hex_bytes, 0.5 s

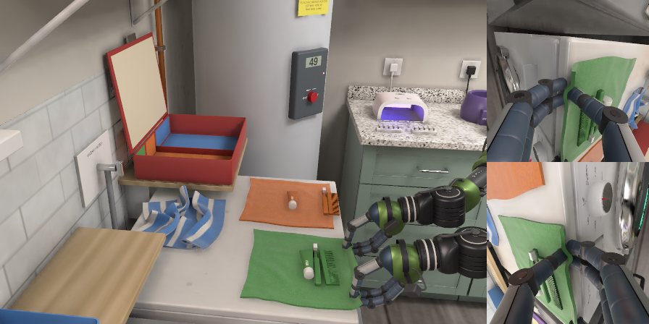R 267 615 848, -63 77 8, 76 64 -11, 0, tips 0 -8 147, 12 7 148, -12 7 148. L 245 616 681, -63 77 8, -77 -64 10, 0, tips 0 7 146, 12 -9 148, -12 -9 147. Base. Camera 628, 0 42 91, 100 -1 0

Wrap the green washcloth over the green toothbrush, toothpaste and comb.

8037AA7B377B80E7F5FFF8008008008008008008008008007FF8507B08757F37F7FFF800800800800800800800800800800800800
